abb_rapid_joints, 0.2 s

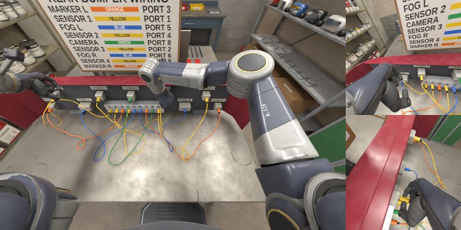R joints -7 99 -108 58 -87 84 -6, 565 64 966, 36 41 -84, -16 -85 -49, 2, tips 15 35 105, 19 58 108, 6 45 62, -10 43 56, -22 42 51. L joints 84 73 -53 97 -109 85 -142, 472 447 1104, 19 -33 -93, -87 -50 0, 15, tips 18 -26 106, 17 -69 107, 6 -44 74, -10 -41 66, -22 -40 59. Torso joints 581. Base. Head 0 52. Camera 106 2 1436, 61 0 -79, 0 -100 0
T_ROB_R: MoveAbsJ [-7.4,98.8,-108.4,58.1,-87.3,84.0,-5.7], vmax, fine, tool0;
T_ROB_R: g_MoveTo 1.6;
T_ROB_R: Set_thumb [15.5,34.8,105.0];
T_ROB_R: Set_index [18.8,57.9,107.5];
T_ROB_R: Set_middle [6.3,45.0,62.4];
T_ROB_R: Set_ring [-10.4,43.2,55.6];
T_ROB_R: Set_little [-21.9,41.8,50.8];
T_ROB_L: MoveAbsJ [84.2,73.3,-52.8,97.0,-109.3,85.3,-141.9], vmax, fine, tool0;
T_ROB_L: g_MoveTo 15.2;
T_ROB_L: Set_thumb [17.6,-25.8,106.0];
T_ROB_L: Set_index [17.3,-68.6,107.5];
T_ROB_L: Set_middle [6.3,-43.5,74.3];
T_ROB_L: Set_ring [-9.9,-40.6,66.1];
T_ROB_L: Set_little [-21.6,-39.5,59.3];
Set_torso [581.2];
Set_base [0.0,0.0,0.0];
Set_head [-0.1,52.0];

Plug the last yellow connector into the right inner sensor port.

T_ROB_R: MoveAbsJ [-8.0,98.4,-108.4,56.2,-87.5,83.8,-6.9], vmax, fine, tool0;
T_ROB_R: g_MoveTo 0.0;
T_ROB_R: Set_thumb [20.0,52.3,95.5];
T_ROB_R: Set_index [22.4,39.0,94.7];
T_ROB_R: Set_middle [6.3,44.5,62.8];
T_ROB_R: Set_ring [-10.6,42.9,55.4];
T_ROB_R: Set_little [-21.2,41.0,51.5];
T_ROB_L: MoveAbsJ [84.1,73.3,-52.9,96.9,-109.4,85.3,-141.9], vmax, fine, tool0;
T_ROB_L: Set_index [17.2,-69.3,107.6];
T_ROB_L: Set_middle [6.3,-43.5,74.4];
T_ROB_L: Set_ring [-10.0,-40.7,65.5];
T_ROB_L: Set_little [-21.2,-39.6,59.1];
Set_base [0.3,0.1,0.0];
Set_head [-0.3,52.0];
